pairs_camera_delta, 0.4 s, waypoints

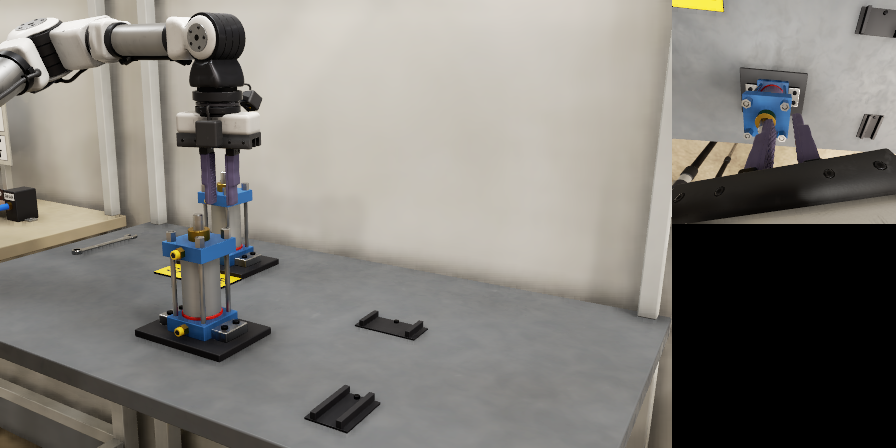R -168 -41 1008, 0 97 25, 97 6 -23, 22. Base. Camera 430, 0 -97 -25

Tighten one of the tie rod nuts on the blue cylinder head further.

position x=+4 y=+22 z=+10 rotation rx=+0.0 ry=-2.1 rz=-0.6 grip=+1 | base forward=+0 left=+0 turn_left=+0.0
